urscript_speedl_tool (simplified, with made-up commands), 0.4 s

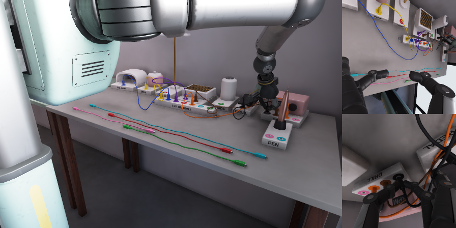R 420 345 883, 35 87 35, -47 -16 87, 3, tips 0 -6 142, 23 78 145, 0 15 147, -23 84 143. L -277 157 1056, 56 83 2, 73 -48 -48, 40, tips 0 30 129, 23 -103 129, 0 -28 131, -23 -102 130. Base. Camera 1180, 0 39 92, 100 1 0

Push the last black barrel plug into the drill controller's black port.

right: speedl(in_tool([0.001, 0.000, 0.003, 0.00, 0.00, 0.00]), a=5)
right: rq_move(255)
right: set_thumb([0.000, -0.004, 0.003])
right: set_index([0.000, 0.000, 0.000])
right: set_middle([0.000, 0.000, 0.000])
right: set_ring([0.000, 0.000, 0.000])
left: speedl(in_tool([0.000, 0.000, 0.000, 0.00, 0.00, 0.00]), a=5)
left: rq_move(173)
left: set_thumb([0.000, 0.000, 0.000])
left: set_index([0.000, 0.000, 0.000])
left: set_middle([0.000, 0.000, 0.000])
left: set_ring([0.000, 0.000, 0.000])
set_base([0.000, 0.000, 0.000])
